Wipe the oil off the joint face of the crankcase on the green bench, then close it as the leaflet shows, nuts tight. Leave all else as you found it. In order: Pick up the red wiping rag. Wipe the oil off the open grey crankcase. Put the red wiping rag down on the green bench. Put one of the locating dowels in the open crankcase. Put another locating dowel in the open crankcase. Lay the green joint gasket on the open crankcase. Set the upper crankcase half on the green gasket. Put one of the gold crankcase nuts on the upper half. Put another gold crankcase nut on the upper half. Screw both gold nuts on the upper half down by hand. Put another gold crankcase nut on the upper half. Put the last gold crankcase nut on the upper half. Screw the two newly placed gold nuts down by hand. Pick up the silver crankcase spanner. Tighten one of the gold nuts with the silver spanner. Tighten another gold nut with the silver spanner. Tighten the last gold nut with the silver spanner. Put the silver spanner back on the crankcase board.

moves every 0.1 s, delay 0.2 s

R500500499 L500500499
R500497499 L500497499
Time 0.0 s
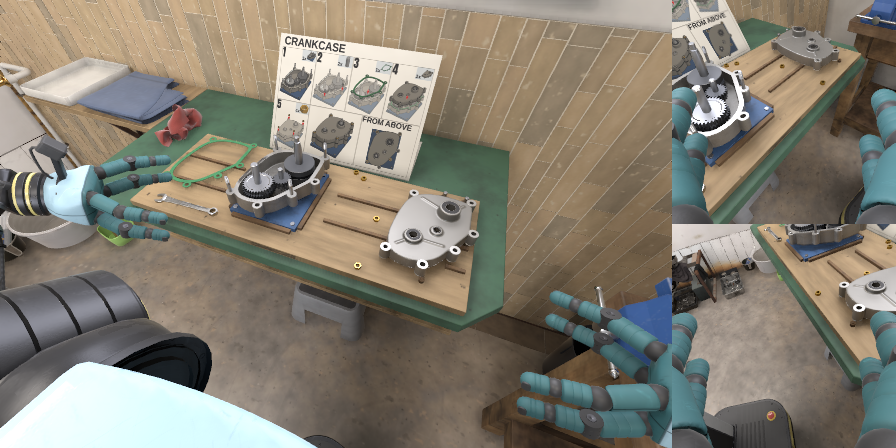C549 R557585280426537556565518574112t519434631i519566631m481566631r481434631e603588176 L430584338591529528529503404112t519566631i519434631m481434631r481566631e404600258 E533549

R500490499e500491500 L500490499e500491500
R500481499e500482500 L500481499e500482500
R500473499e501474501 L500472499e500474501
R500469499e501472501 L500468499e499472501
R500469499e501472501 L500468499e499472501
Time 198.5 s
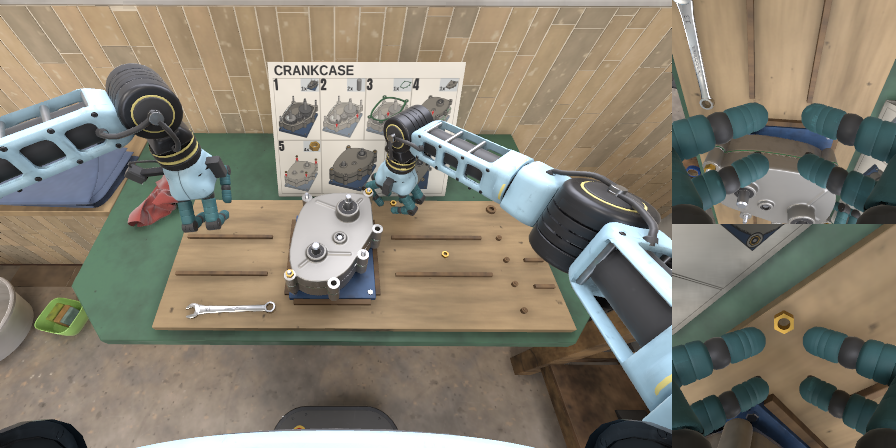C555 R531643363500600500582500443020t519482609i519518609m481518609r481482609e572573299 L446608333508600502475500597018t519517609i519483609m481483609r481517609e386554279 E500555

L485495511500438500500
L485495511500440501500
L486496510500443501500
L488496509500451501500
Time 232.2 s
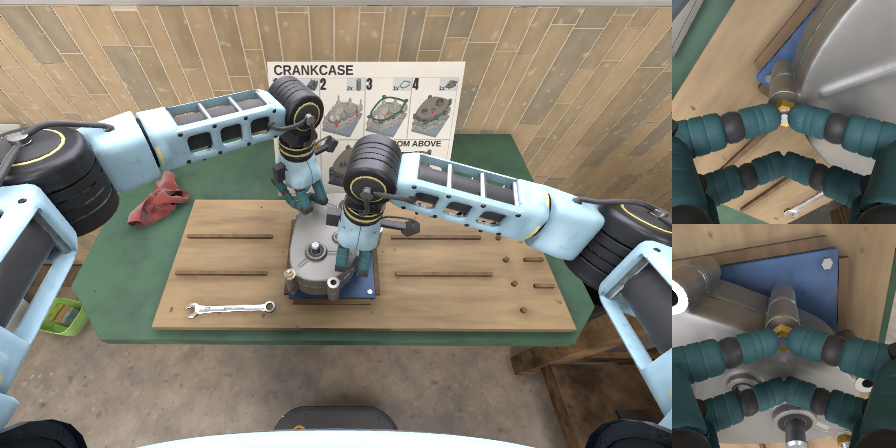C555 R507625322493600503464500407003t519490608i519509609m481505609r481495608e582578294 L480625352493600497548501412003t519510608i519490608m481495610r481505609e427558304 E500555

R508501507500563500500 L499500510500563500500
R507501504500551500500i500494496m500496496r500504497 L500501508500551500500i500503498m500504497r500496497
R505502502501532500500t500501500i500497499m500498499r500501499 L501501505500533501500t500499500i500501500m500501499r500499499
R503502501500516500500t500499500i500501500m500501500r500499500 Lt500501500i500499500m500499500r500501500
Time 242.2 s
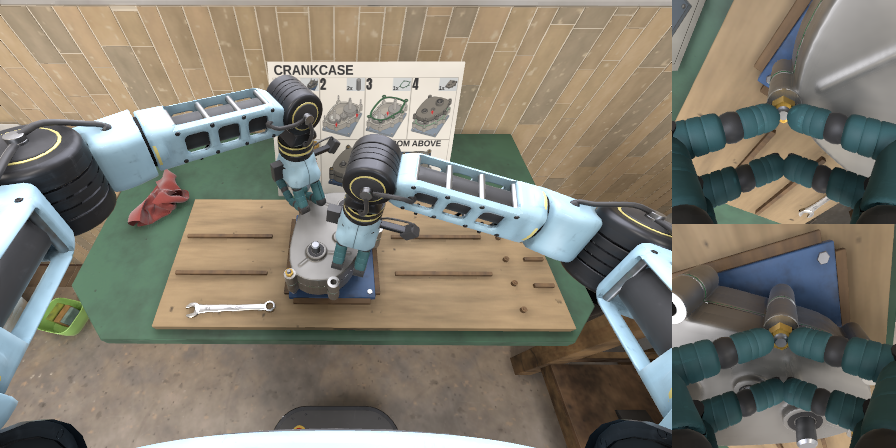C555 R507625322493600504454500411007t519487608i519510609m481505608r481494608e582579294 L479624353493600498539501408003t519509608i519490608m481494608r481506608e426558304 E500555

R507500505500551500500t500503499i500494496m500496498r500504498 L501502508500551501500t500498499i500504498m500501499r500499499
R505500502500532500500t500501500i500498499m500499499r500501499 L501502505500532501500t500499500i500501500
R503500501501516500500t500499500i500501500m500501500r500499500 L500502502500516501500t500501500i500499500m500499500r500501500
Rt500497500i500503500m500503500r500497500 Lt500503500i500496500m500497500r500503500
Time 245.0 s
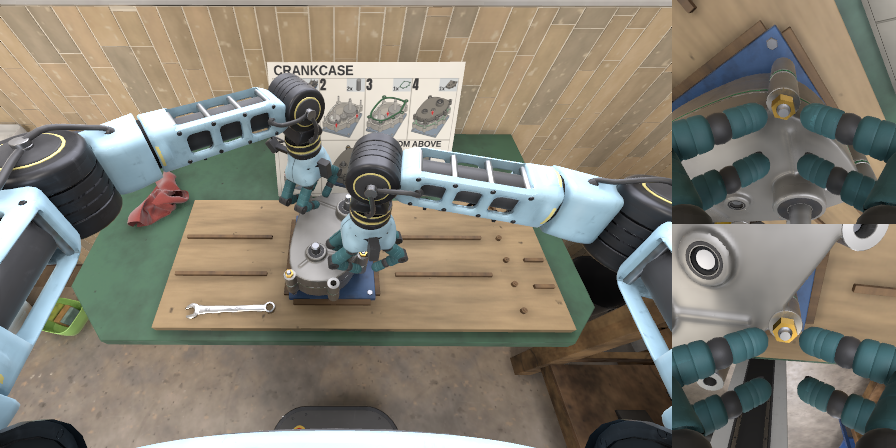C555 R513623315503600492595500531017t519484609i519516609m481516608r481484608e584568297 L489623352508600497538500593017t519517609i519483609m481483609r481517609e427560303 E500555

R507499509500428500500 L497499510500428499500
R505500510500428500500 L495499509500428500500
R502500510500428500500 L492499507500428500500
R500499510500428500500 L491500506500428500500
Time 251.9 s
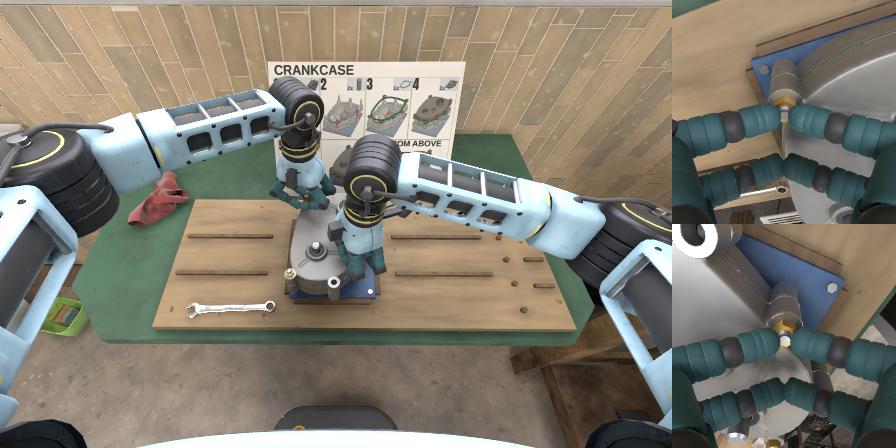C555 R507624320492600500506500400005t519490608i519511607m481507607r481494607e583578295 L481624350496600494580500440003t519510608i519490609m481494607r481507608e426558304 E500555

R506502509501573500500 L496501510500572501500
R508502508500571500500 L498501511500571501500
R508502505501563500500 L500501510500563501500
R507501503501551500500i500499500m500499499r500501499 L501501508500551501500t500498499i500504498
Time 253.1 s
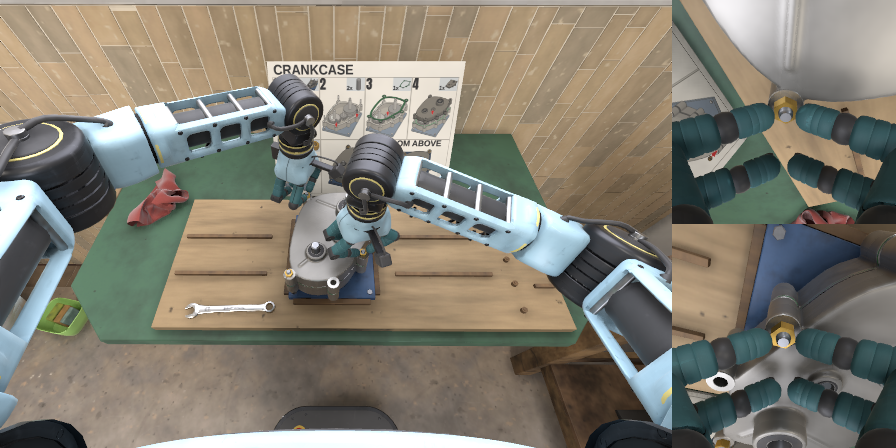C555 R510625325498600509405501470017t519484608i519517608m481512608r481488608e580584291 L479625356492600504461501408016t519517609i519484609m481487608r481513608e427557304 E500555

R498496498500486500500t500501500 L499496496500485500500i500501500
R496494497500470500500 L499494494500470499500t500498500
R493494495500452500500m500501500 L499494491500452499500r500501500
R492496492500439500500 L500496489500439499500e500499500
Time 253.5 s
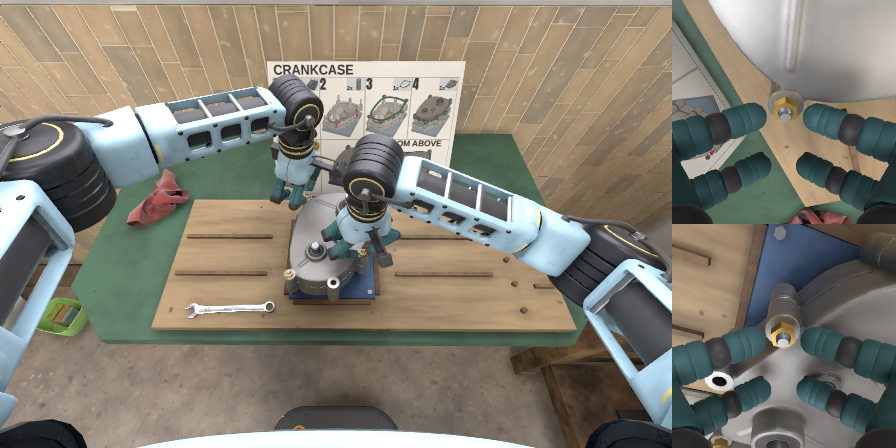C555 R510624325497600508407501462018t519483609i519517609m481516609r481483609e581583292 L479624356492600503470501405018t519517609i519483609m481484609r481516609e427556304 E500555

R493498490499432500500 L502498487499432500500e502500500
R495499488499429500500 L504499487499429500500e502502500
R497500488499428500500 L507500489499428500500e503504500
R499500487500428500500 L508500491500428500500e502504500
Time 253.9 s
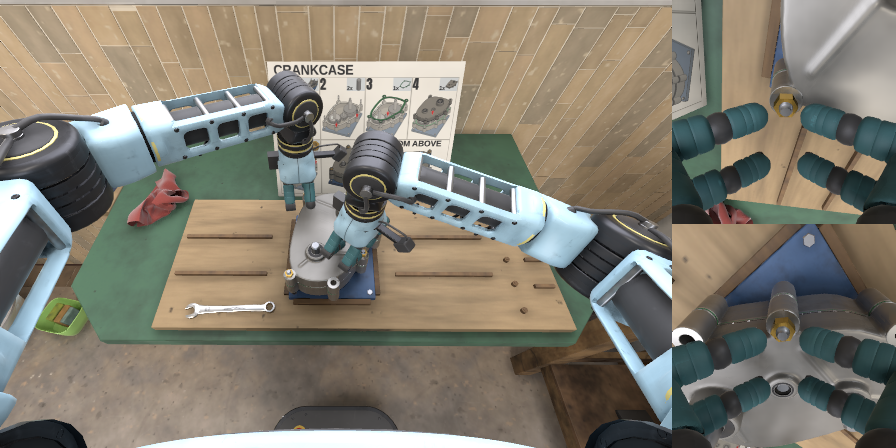C555 R507623322493600504454501411018t519483609i519516609m481517609r481483609e582579294 L480623352493600497539500408017t519517609i519483609m481484609r481517609e426557304 E500555

R502500488500428500500 L510499493500428500500e502503500
R504499488500428500500 L511499495500428500500
R507499489499427500500 L512499497500428499500
R508499490499427500500 L511500500500427499500
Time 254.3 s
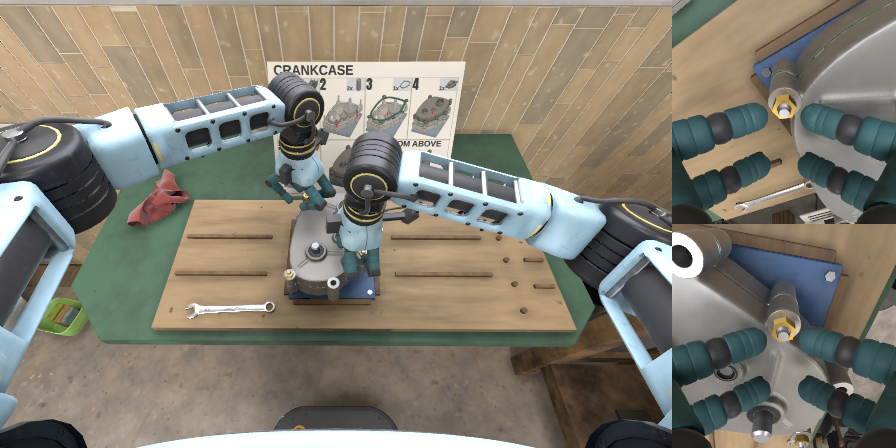C555 R507623318493600497537500407018t519483609i519516609m481517609r481483609e583575295 L483623349497600493595500469017t519517609i519483609m481484609r481517609e427558304 E500555

R510499493500428500500 L511500502500427499500
R511500495500428500500 L510500504500428500500
R512499498500428500500 L508499506500428500500
R512500500499428500500 L507499508500428500500
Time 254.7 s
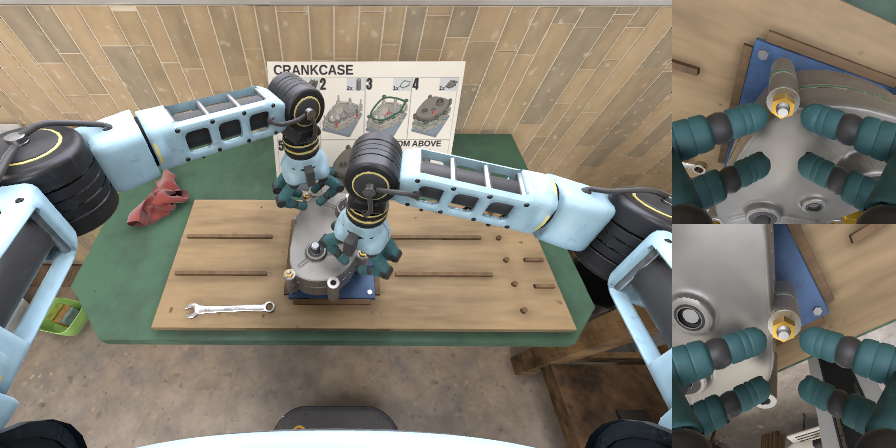C555 R510623315498600493595500467018t519483609i519516609m481517609r481483609e584571296 L487623350505600493586499552017t519517609i519483609m481484609r481517609e427559303 E500555

R511499503499428500500 L504499510500428499500
R510499504500428500500 L502499511500428499500
R509499507500428500500 L499499511500428499500
R507499508500428500500 L497499510500428499500
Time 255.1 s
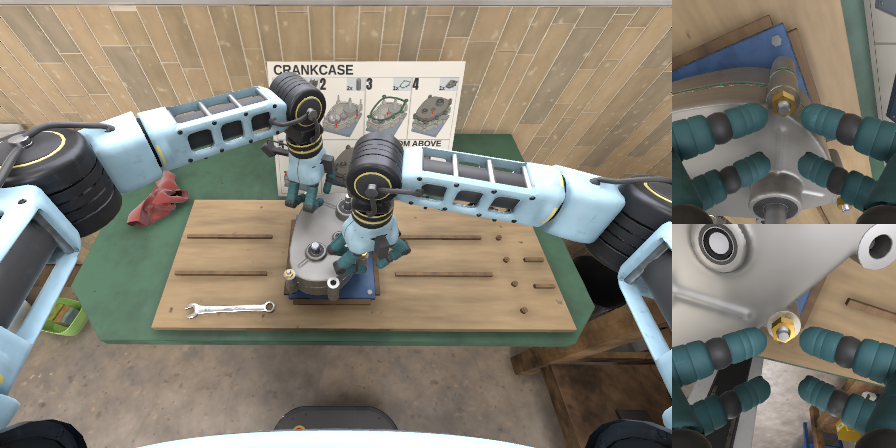C555 R514623316504600493587500550018t519483609i519516609m481517609r481483609e585568297 L489623353508600499517499598017t519517609i519483609m481484609r481517609e427559303 E500555

R505500510500428499500 L495499509500428500500
R502499511500428500500 L493499508500427500500
R500499511500428500500 L491499506500427500500
R498499510500429500500 L490500504500429499500
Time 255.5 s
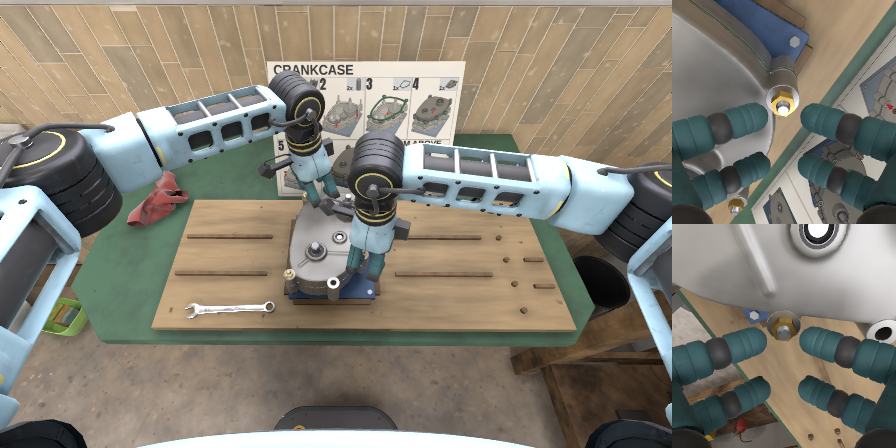C555 R516623319508600499519500598018t519483609i519516609m481517609r481483609e585564298 L488623357507600506437500578017t519517609i519483609m481484609r481517609e427559304 E500555

R496503508500437499500 L490503502500438499500
R495506506500449499500 L491506500500449499500
R496505503500468500500 L494505499500468500500
R498503501500484500500 L497503498500484500500
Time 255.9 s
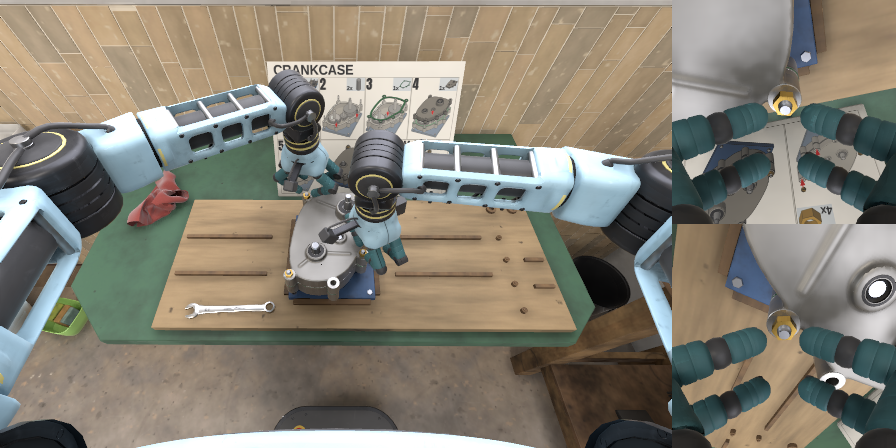C555 R515624323507600505437500578018t519483609i519516609m481517609r481483609e584561299 L484624359501600509400501502017t519517609i519483609m481484609r481517609e427560303 E500555

hold
hold
hold
hold
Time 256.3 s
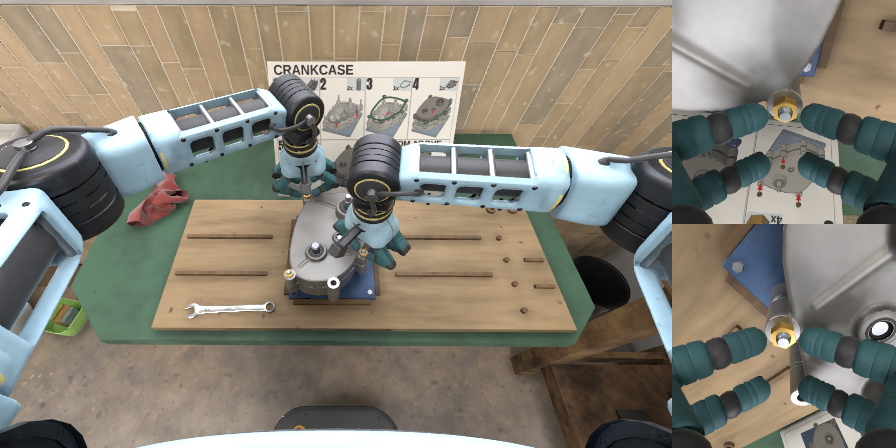C555 R515625323506600506427500568017t519483609i519516609m481517609r481483609e584561299 L484625359500600509401501488017t519517609i519483609m481484609r481517609e427560303 E500555

hold
hold
L500499499
hold
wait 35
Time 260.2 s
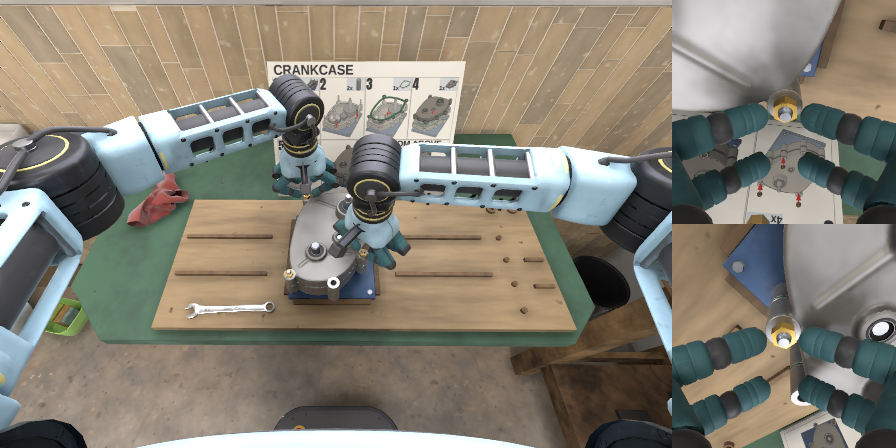C555 R515625323506600506427500568017t519483609i519516609m481517609r481483609e584561299 L484625359500600509401501488017t519517609i519483609m481484609r481517609e427560303 E500555

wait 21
Rt500505500i500495500m500495500r500505500 L499500499t500495500i500505500m500505500r500495500
R500501500500500501500 L499501499500500501500
Rt500505500i500495500m500495500 Lt500495500i500505500r500495500
Rt500505500i500495500m500495500r500505500 Lt500495500i500505500m500505500r500495500
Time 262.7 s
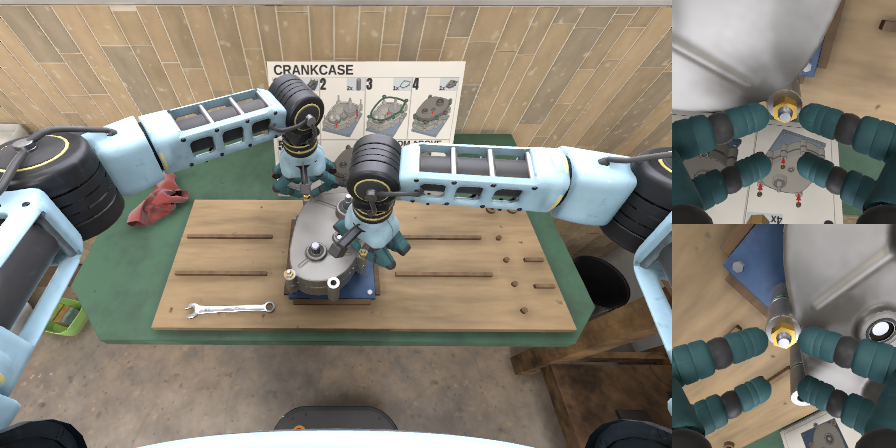C555 R515625324506600506427500568011t519486609i519514609m481514609r481486609e584561299 L483625359499600509401500488011t519513609i519486609m481486609r481514609e427560303 E500555

Rt500505500i500495500m500495500r500505500 Lt500495500i500505500m500505500r500495500
R500500499500503500500t500505500i500495500m500495500r500505500 L500501500500503500500t500495500i500505500m500505500r500495500
R501500497500514500500t500501500i500499500m500495500r500505500 L502501500500514500500t500499500i500501500m500505500r500495500
R503501495500529499500m500497500r500503500 L505501500500529500500m500502500r500497500
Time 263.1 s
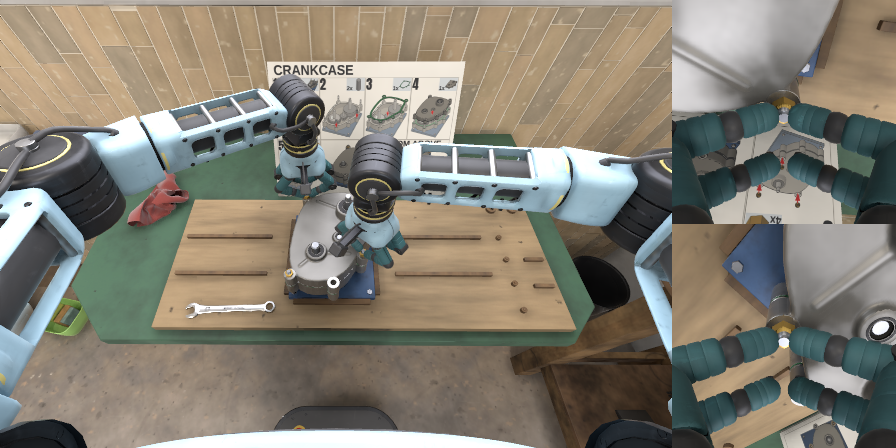C555 R515625324505600506428500570002t519491610i519510610m481508609r481492609e585562299 L483625359499600509401500490003t519509610i519490610m481492609r481508609e427560304 E500555

R504501493500547499500t500503498i500496497m500498498r500502498 L508501498500546500500t500498498i500504497m500502498r500498498
R504501490500559499500t500504498i500494497m500497497r500502497 L509500496500559500500t500496498i500506497m500503497r500497497
R502500489500567500500r500503497 L510500494500567500500
R501500488500569500500 L509500493500570500500t500496498i500506497
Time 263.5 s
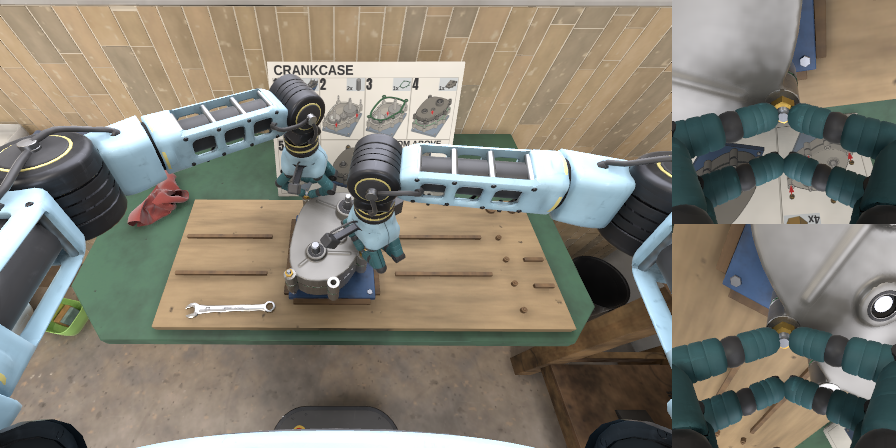C555 R516625322508600503466500594003t519491609i519510609m481506608r481494608e585563298 L486625359503600508406500534003t519509609i519490609m481494608r481506608e428560304 E500555

R498501488500570500500i500494496 L507501491500570500500t500496497i500507496m500503498r500497498
R496501489500570499500 L505501489500570500500t500495497i500508495
R494501490500570499500i500495496r500501499 L503501488500570500500m500504497r500496497
R492501491500570499500 L500501488500570500500
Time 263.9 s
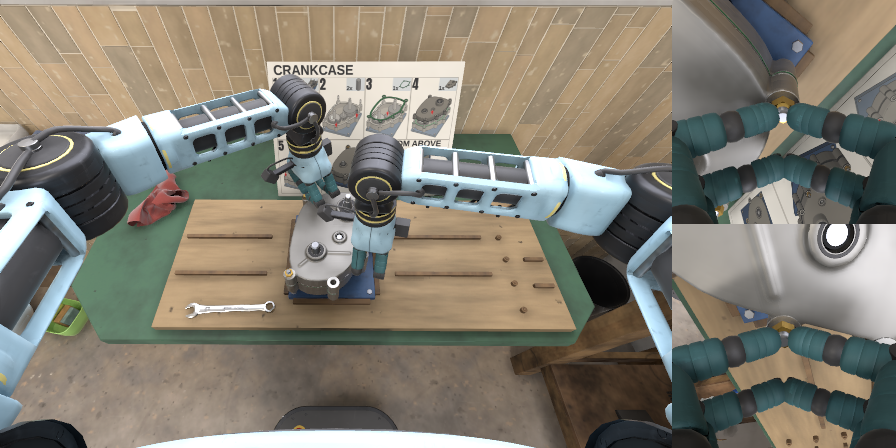C555 R516625318507600496545500589003t519491609i519510610m481506608r481494607e585567298 L489625356507600503461500592003t519509609i519490609m481495607r481506608e428560304 E500555

R490501493500571500500 L498501488500570500500
R489502495500571500500 L495501489500570500500
R489502498500571500500 L493501490499570500500
R489502500500570500500 L491501491499570500500
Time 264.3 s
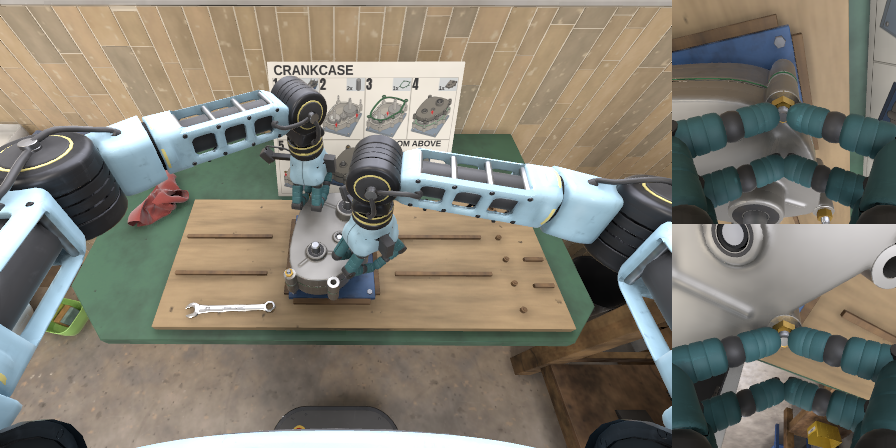C555 R513625316502600493597500526003t519491609i519510609m481506608r481494608e584570297 L489625353507600497542500591003t519509609i519490609m481494608r481506608e428560304 E500555

R489502502499570500500e497515495 L490502493499570500500
R490502504499570500500 L488502495499571500500t500497498i500505497m500502499r500498499
R491503507499570500500 L488502498499571500500
R493503508500570500500 L487502500499570500500
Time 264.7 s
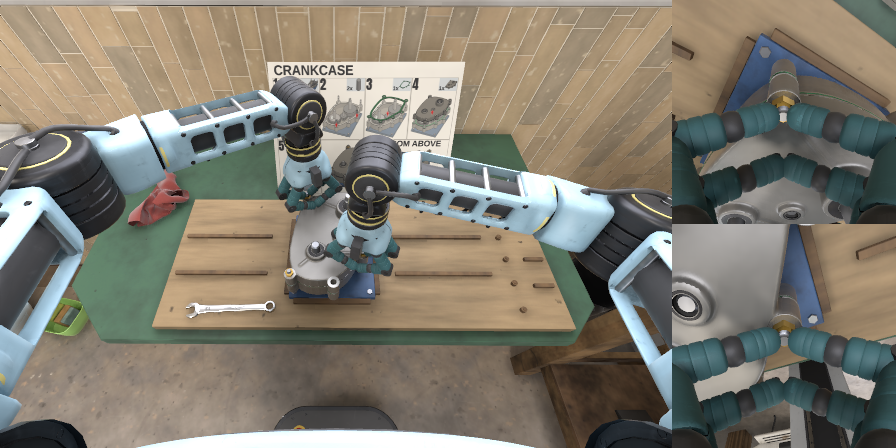C555 R509625316496600493584500446003t519491609i519510609m481506608r481494608e583575296 L486625350502600493595500530003t519509609i519490609m481494608r481506608e427560304 E500555

R495503509500570501500 L488502503499570500500
R497502510500571501500 L489502505499570500500
R499502510500571501500 L490502507500570500500
R501503510500569500500 L491502508500568501500
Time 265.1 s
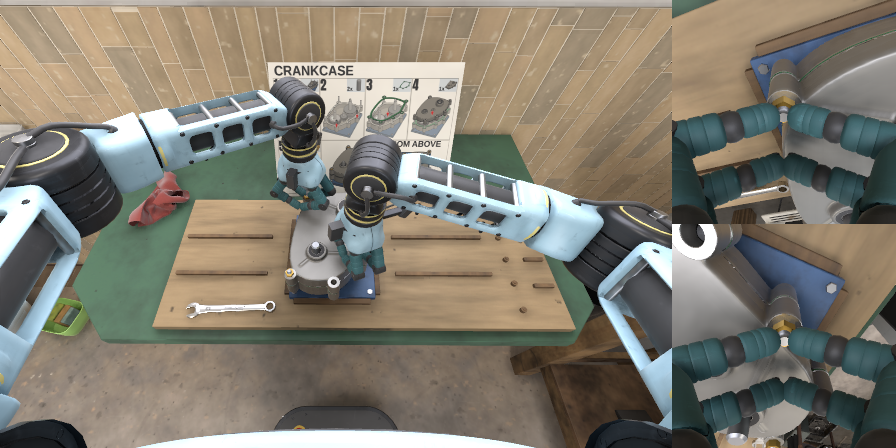C555 R507625320492600500507500400003t519491609i519510609m481506608r481494608e583578295 L481625351495600494580500441003t519509609i519490609m481494608r481506608e427559304 E500555

R503503509500561500500 L494502508500561501500
R503502507500550500500t500503498i500496499m500498499r500502499 L496502508500550501500i500504499m500502499r500498499
R502502504500531501500t500501500i500499500m500499500r500501500 L497501505499532501500t500499500i500501500m500501500r500499500
R501502501501515501500t500499500i500501500m500501500r500499500 Lt500501500i500499500m500499500r500501500
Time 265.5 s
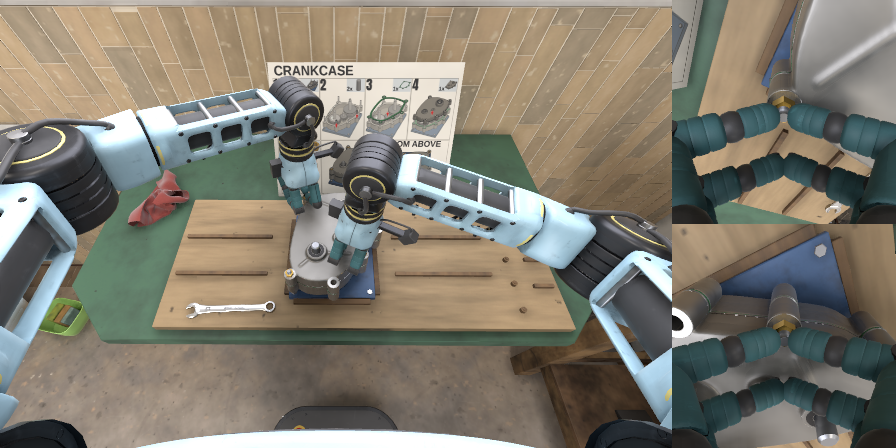C555 R507625323493600504446500416003t519491609i519510609m481506608r481494608e581582293 L479625353492600498529500404003t519509609i519490609m481494608r481506608e427558304 E500555

Rt500496500i500503500m500503500r500497500 Lt500504500i500497500m500497500r500503500
R500502499500501500500t500494500i500506500m500505499r500495499 Lt500506500i500494500m500495499r500505499
Rt500492501i500509501m500509500r500492501 Lt500508500i500491500m500491500r500509500
Rt500493500i500509501r500493501 Lt500508500i500491500
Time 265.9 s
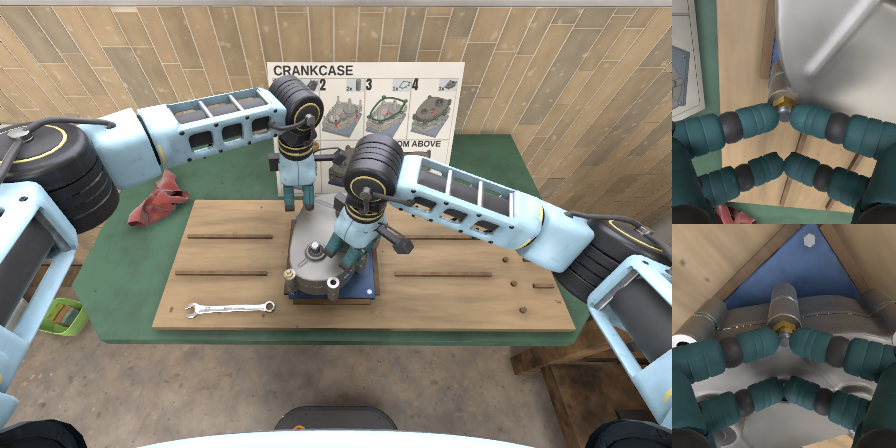C555 R508625324493600506435500424009t519487609i519512608m481509608r481491608e581582292 L479625353491600498516500401008t519513609i519488609m481491609r481509609e427557304 E500555

Rt500497500i500504501m500506501r500494501 Lt500505500i500497500
Rt500501500i500500501 Lt500501500i500501500
Rt500502500 Lt500498500
Ri500498500 Lm500499500
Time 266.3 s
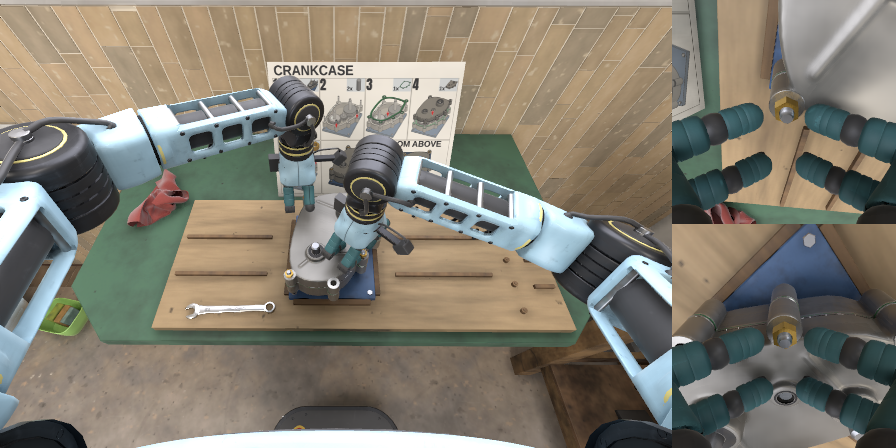C555 R508625323493600505435500424021t519482609i519519609m481516609r481484609e581582292 L479625353491600498516500401022t519519609i519481609m481484609r481516609e427557304 E500555

hold
hold
hold
hold
hold
L500500499
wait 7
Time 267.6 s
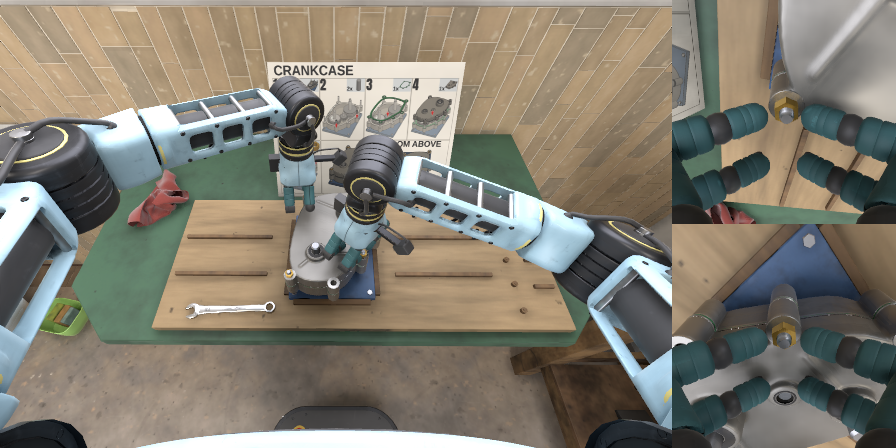C555 R508625323493600505435500424018t519483609i519517609m481517609r481483609e581582292 L479625353491600498516500401018t519517608i519483609m481483609r481516609e427557304 E500555

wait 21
Lt500500501
hold
hold
hold
hold
hold
hold
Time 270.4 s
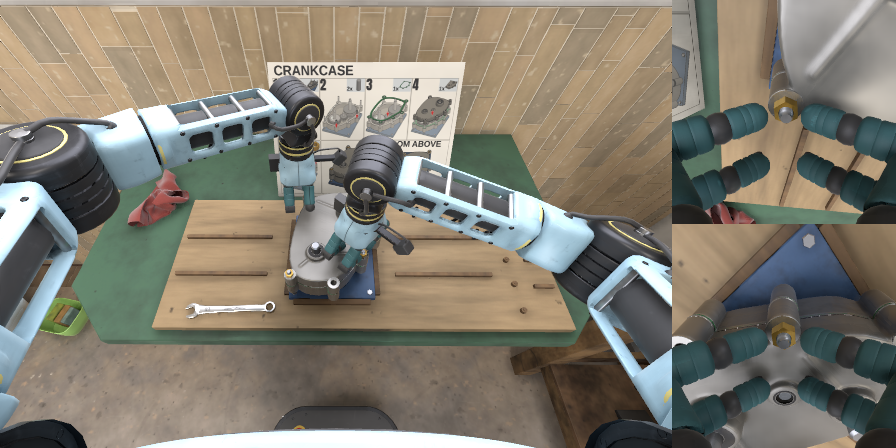C555 R508625323493600505435500424018t519483609i519517609m481517609r481483609e581582292 L479625353491600498516500401017t519517609i519483609m481483609r481516609e427557304 E500555

hold
hold
hold
hold
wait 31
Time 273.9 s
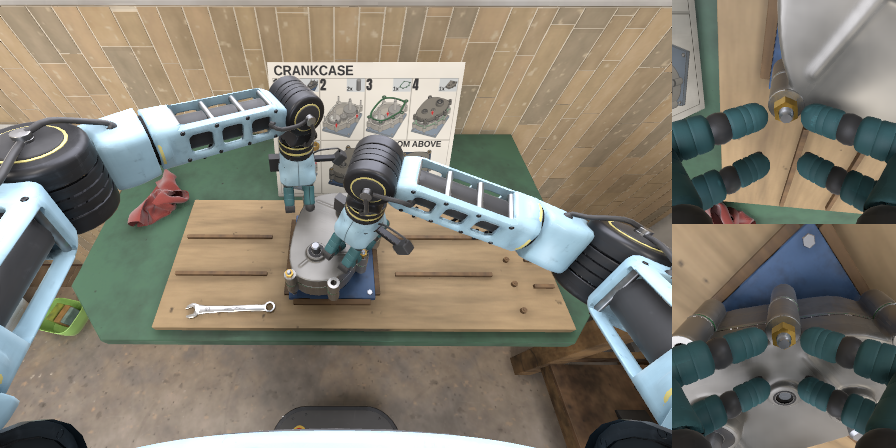C555 R508625323493600505435500424018t519483609i519517609m481517609r481483609e581582292 L479625353491600498516500401017t519517609i519483609m481483609r481516609e427557304 E500555

hold
hold
hold
hold
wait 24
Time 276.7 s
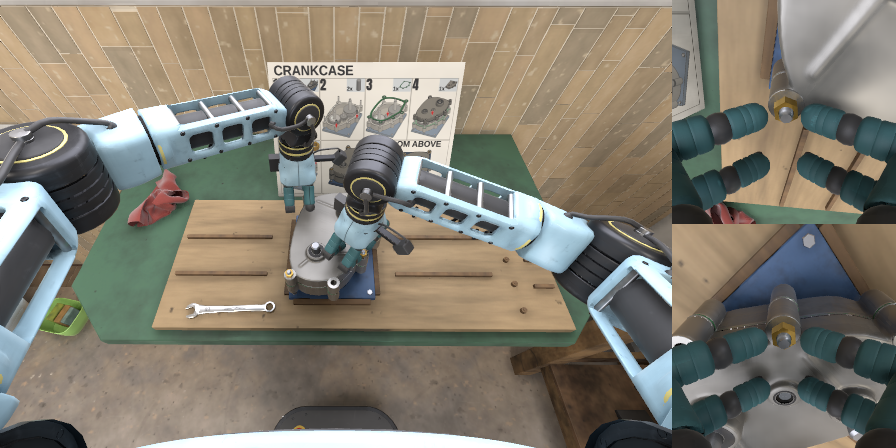C555 R508625323493600505435500424018t519483609i519517609m481517609r481483609e581582292 L479625353491600498516500401017t519517609i519483609m481483609r481516609e427557304 E500555

hold
hold
hold
hold
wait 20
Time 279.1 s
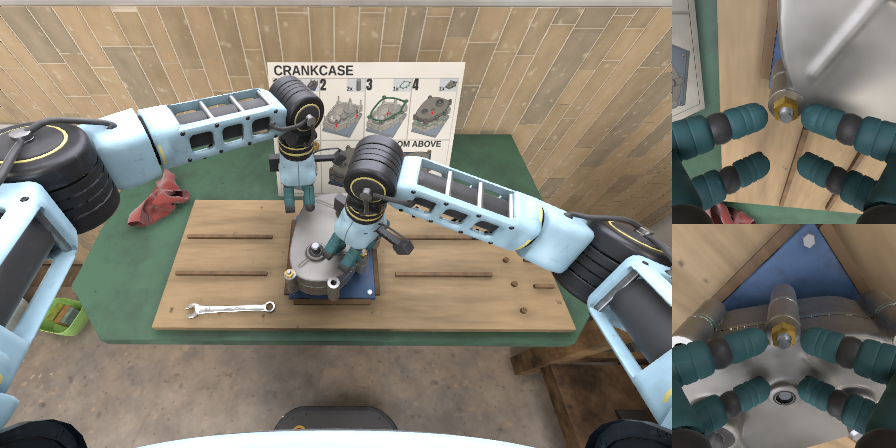C555 R508625323493600505435500424018t519483609i519517609m481517609r481483609e581582292 L479625353491600498516500401017t519517609i519483609m481483609r481516609e427557304 E500555

hold
R500494499t500499500i500501500m500501500r500499500 L500493499t500501500i500499500m500499500r500502500
R500487499t500494500i500506500m500506500r500494500 L500486499t500502500i500498500m500498500r500503500
R500476499t500484507i500516508m500516508r500484508 L500476498501499500500
R501471499499502499500t500477517i500522519m500522519r500478519 L499472497501497500500
R503473498497507498500t500481518i500518518r500482518e496487509 L497476493500491500500
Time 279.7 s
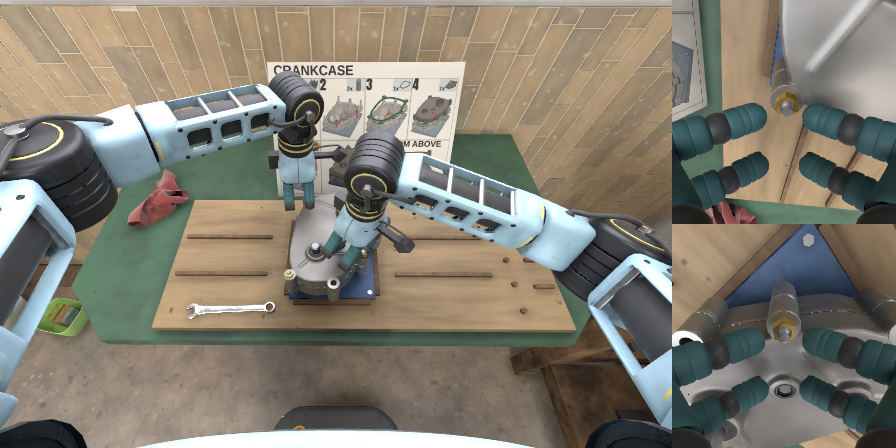C555 R508622323493600505435500424028t519478611i519522610m481521610r481478610e581581293 L479621353491600499517500401020t519518609i519482609m481482609r481519609e427556304 E500555

R506480497493513496500e498484509 L496485489500484499500
R511484496489521495500t500495506i500507506m500507506r500493506e502476510 L493494484500474499500
R515486495485527495500t500498502e506469510 L491498480500466499500
R518486495482531496500e511466508 L489499476500461499500e479498494
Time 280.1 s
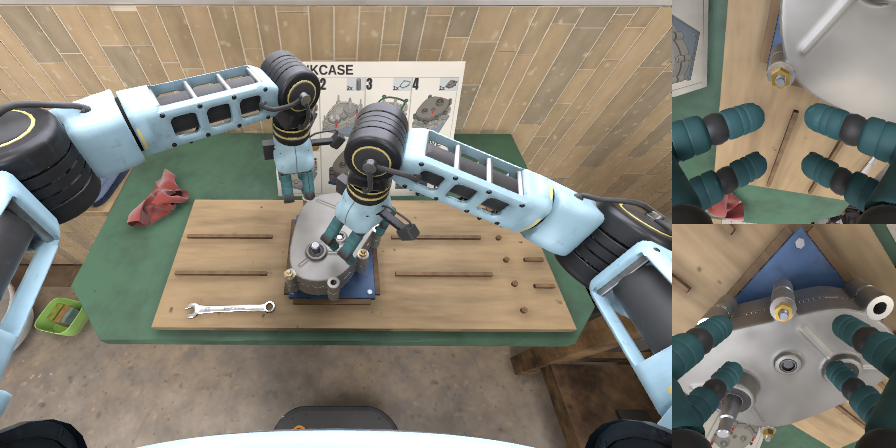C555 R510613322498600497423497436067t519458629i519541628m481541628r481459628e581576296 L478615350493600498537501407021t519519609i519481609m481481609r481519609e423553303 E500555

R520486494480533497500e513467505 L489499474500459499500
R521485494479534499500m500501500e516479499 L489499474500458499500
R521486494479534501500e517490495 L489500473500457499500
R521486494480533503500 L489500474500457500500
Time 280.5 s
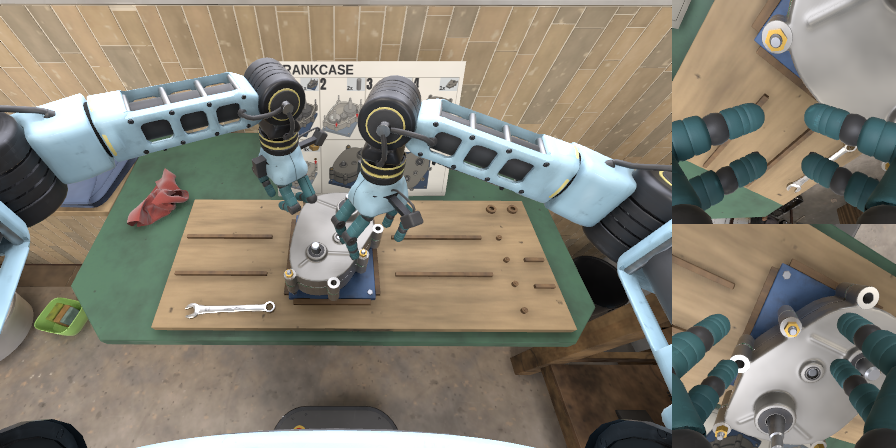C555 R516609320497598479406489467070t518457629i519543630m481543630r481457630e586565297 L474615342495600496572500431021t519519609i519481609m481481609r481519609e415552300 E500555

R521486494480533504500 L489500474501457500500
R521486494481533506500 L489499474501457500500
R521487493481533508500 L489499473501457500500
R522487493483533510500 L489499473500458500500
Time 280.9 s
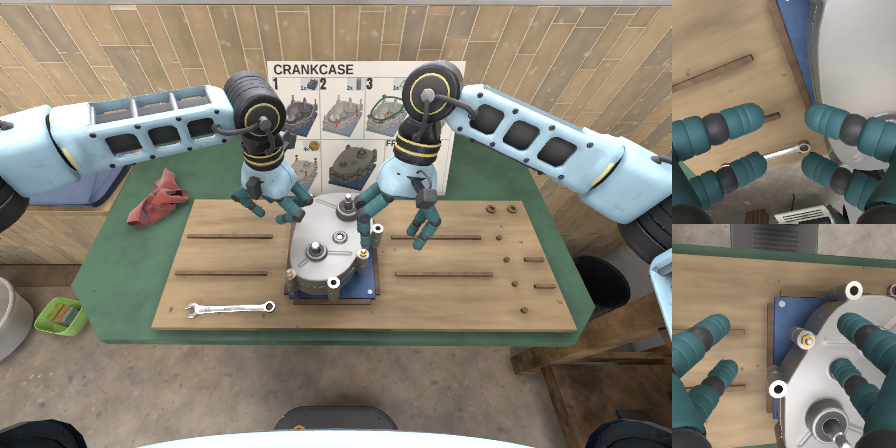C555 R523604318480590461402482509070t518457629i519543630m481543629r481457630e594565293 L470615334498600496597501475021t519519609i519481609m481481609r481519609e406552296 E500555

R522487492483533512500 L489500474500458500500
R522487492485533514500 L489500474500458500500
R522487492486533515500 L488500474501457500500
R522488492488533516500 L488500474501457501500
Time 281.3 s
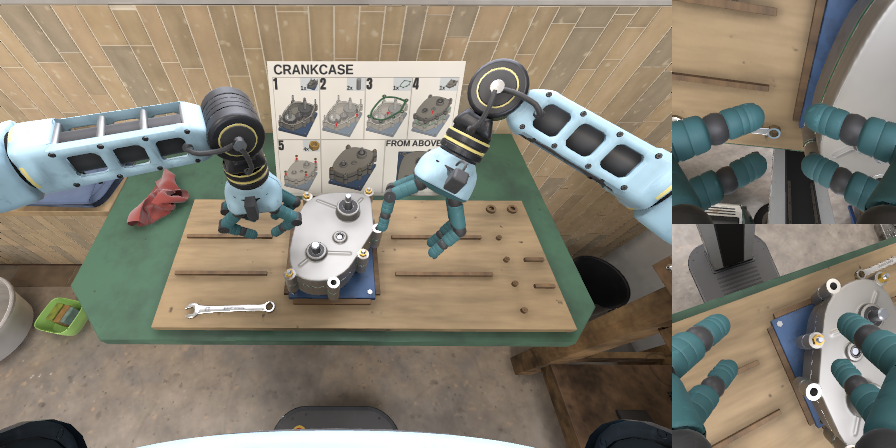C555 R529599316452577458417475550070t518457629i519543630m481543629r481457630e606566282 L467615325501600497597500525021t519519609i519481609m481481609r481519609e399553292 E500555

R521487491489533518500 L488500474501457501500
R521487491491533519500 L489500473500457501500e486497487
R521487491493533519500 L489500474500457501500
R521488490495533520500 L489499474500458501500
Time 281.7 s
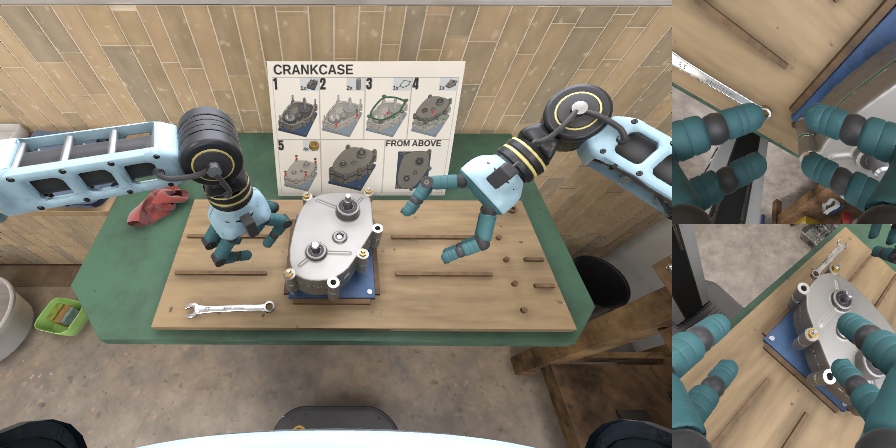C555 R536595314424560474449470581070t518457629i519543630m481543629r481457630e619564264 L463615317501600499572500569021t519519609i519481609m481481609r481519609e392553286 E500555

R520488490497533520500 L488500474500458501500
R519489490499531519500 L489501475500459501500
R517490491501528517500 L489504477500462501500
R513493494502522513500 L491514481499469501500
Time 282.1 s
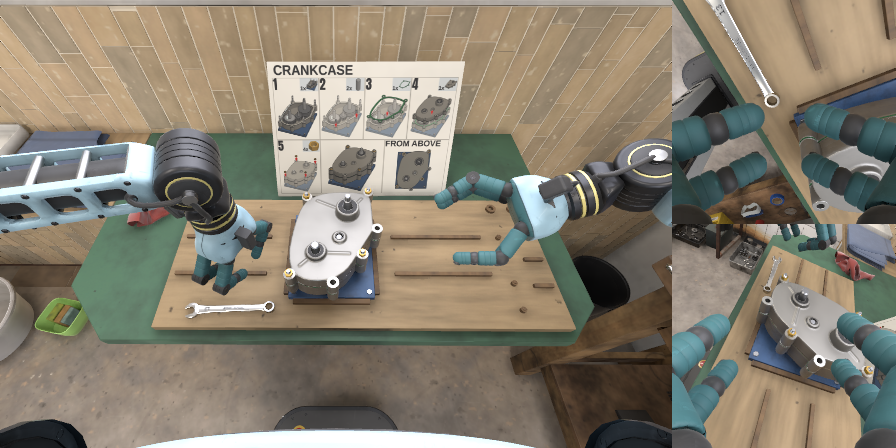C555 R542590311408539504491467594070t518457629i519543630m481543629r481457630e626550242 L459615309501600500530499595021t519519609i519481609m481481609r481519609e387553281 E500555

R509496496501516509500 L493524486499477501500
L496535491499486500500
R502499499 L498541496500493500500
L499544498
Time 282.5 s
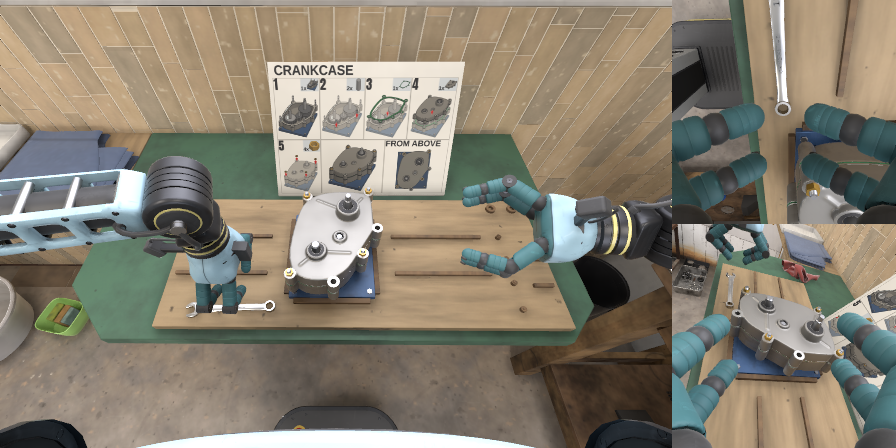C555 R546588311407528525515466593070t518457629i519543630m481543629r481457630e626541233 L457622304500600500499500600021t519519609i519481609m481481609r481519609e385556279 E500555

R499499499501500500500 L500543499e506514504
R499499498 L499535498
L499526499
L499514499
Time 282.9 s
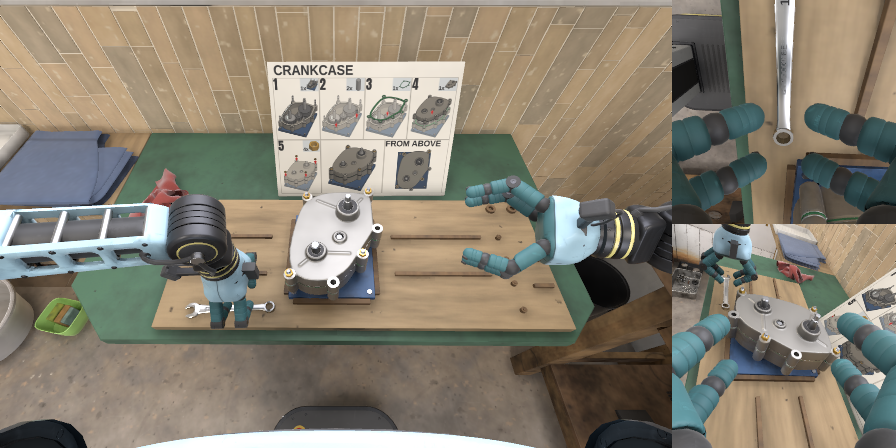C555 R546588311407527526516466593070t518457629i519543630m481543629r481457630e626541233 L457637303500600500497500600021t519519609i519481609m481481609r481519609e387562279 E500555

L500506499
hold
hold
hold
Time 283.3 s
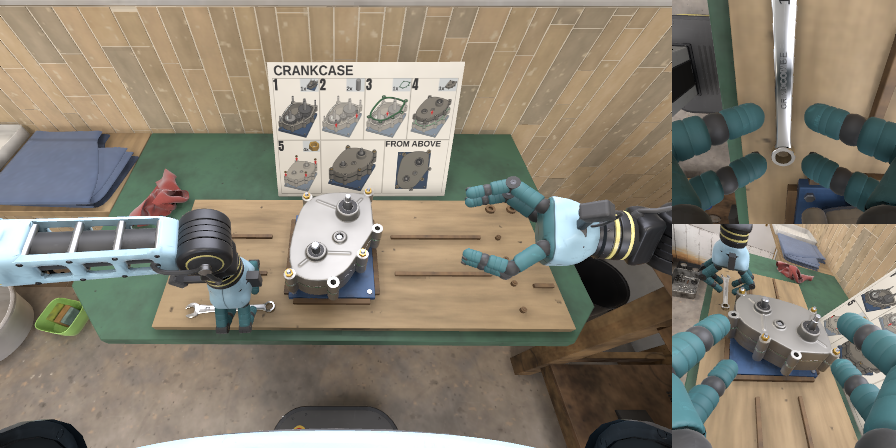C555 R546588310407527526516466593070t518457629i519543630m481543629r481457630e626541233 L456641303500600500497500600021t519519609i519481609m481481609r481519609e387563280 E500555

L500505499
L500510499
L500515499
L500516499
L499515499
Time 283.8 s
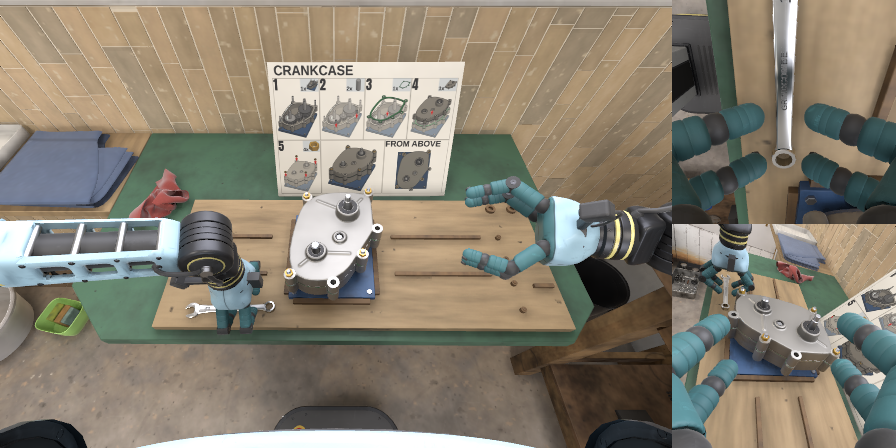C555 R546588310407527526516466593070t518457629i519543630m481543629r481457630e626541233 L457643303500600500497500600021t519519609i519481609m481481609r481519609e388564280 E500555

L499512499
hold
hold
L500500499
